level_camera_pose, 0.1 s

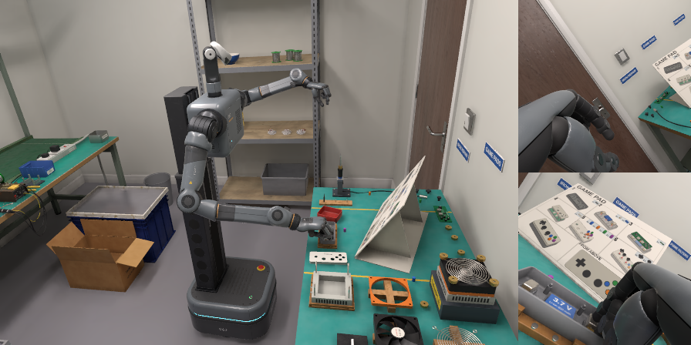R 199 874 1183, 53 85 -5, 83 -53 -19, 0, tips 23 44 81, 24 49 124, 6 44 75, -13 40 67. L 307 554 1938, 32 90 -30, -78 43 47, 7, tips 16 -29 124, 25 -63 125, 6 -44 75, -13 -40 67. Base. Camera 910, -3 44 90, 100 8 0
R550719546553585495583447481000t500500500i500500500m500500500r500500500 L577639734532590470422543547007t500500500i500500500m500500500r500500500 B500500500

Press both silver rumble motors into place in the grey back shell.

R550718546551586495584449481000i500498499r500499501 L578639734531590470422542547007i500501500
